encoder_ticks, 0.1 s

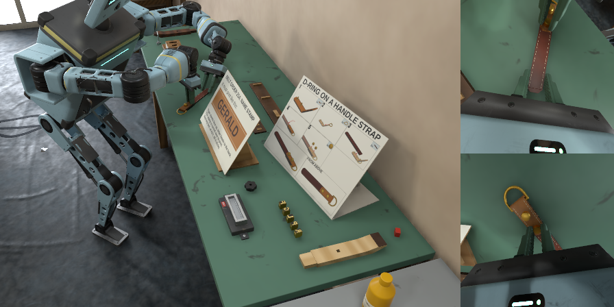R joints 121 -10 -92 81 -91 89 -152, 421 144 26, 0 0 -100, -89 46 -1, 15. L joints 108 76 -87 114 -60 62 -68, 431 267 17, -5 -64 -77, -100 8 0, 29. Torso joints 339. Base. Camera 1265 -1156 967, -35 70 -63, 89 45 0
3421,1929,1004,2967,1012,3056,323,15,3274,2907,1057,3340,1360,2753,1274,29,339,0,0,2048

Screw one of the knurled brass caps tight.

3418,1929,1006,2971,1011,3059,633,0,3274,2907,1057,3340,1361,2752,1273,0,339,0,0,2048
